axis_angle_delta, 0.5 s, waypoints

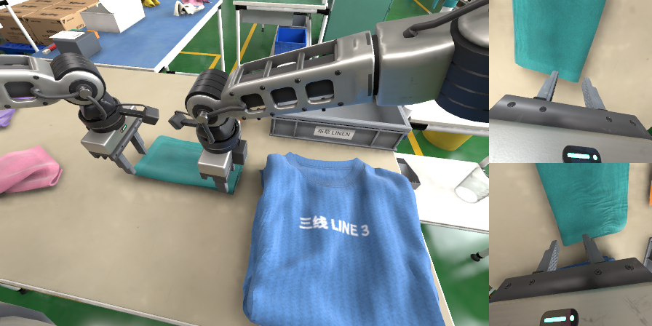R 400 113 48, 12 0 -99, 99 -2 12, 46. L 406 329 49, 11 0 -99, -99 2 -11, 47. Base. Head 12 49. Camera 116 15 430, 65 13 -75, 20 -98 0

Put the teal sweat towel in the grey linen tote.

right position: 0.2 0.0 -3.0; rotation: 0.90 -0.43 0.07 0.1
left position: 0.0 0.0 -3.2; gripper: 4.6
base: 0.0 0.0 0.0
head: -0.4 0.2
